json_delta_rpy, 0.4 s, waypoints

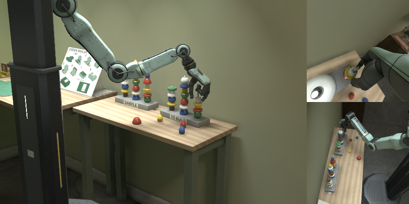R 532 -473 155, -2 20 -98, 39 -90 -19, 23, tips 20 27 149, 20 85 150, 8 53 78, -13 51 69. Camera -1238 -1545 738, 76 59 -28, 61 -79 0

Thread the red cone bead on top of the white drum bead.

{"arm": {"position": {"x": -54.0, "y": 31.0, "z": 6.0}, "rotation": {"roll": 0.5, "pitch": -2.1, "yaw": 8.9}, "grip": 0.40, "thumb": {"thumb_x": -0.8, "thumb_y": -15.4, "thumb_z": 0.0}, "index": {"index_x": -0.8, "index_y": 16.3, "index_z": 0.0}, "middle": {"middle_x": -1.0, "middle_y": -1.0, "middle_z": 11.1}, "ring": {"ring_x": 0.0, "ring_y": -1.9, "ring_z": 8.7}}}
